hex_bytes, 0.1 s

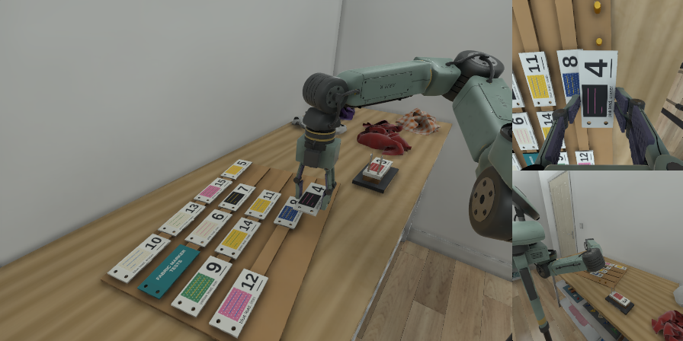R 134 379 550, -1 100 0, 87 0 -48, 55. Base. Camera 479, 0 49 87, 100 0 0

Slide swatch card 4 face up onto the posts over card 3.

92785C7C17FF8018249CB800800800
